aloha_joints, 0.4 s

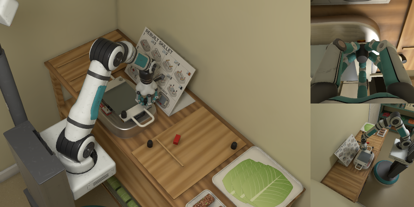R joints -20 34 105 0 41 168, 553 181 119, 0 0 -100, -85 -53 0, 27, tips 0 -23 147, 21 -6 147, 13 17 147, -12 18 147, -21 -7 147. Torso joints 774. Base. Camera -269 -794 1556, 44 49 -75, 77 -64 4
[-0.352, 0.590, 1.839, -0.005, 0.710, 2.939, 0.17, 0.000, -0.023, 0.147, 0.021, -0.006, 0.147, 0.013, 0.017, 0.147, -0.012, 0.018, 0.147, -0.021, -0.007, 0.147, 0.774, 0.000, 0.000, 0.000]

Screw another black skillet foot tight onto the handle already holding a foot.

[-0.349, 0.591, 1.842, 0.006, 0.705, 2.883, 0.22, 0.000, -0.025, 0.146, 0.024, -0.007, 0.146, 0.014, 0.019, 0.146, -0.015, 0.021, 0.146, -0.025, -0.009, 0.146, 0.774, 0.000, 0.000, 0.000]
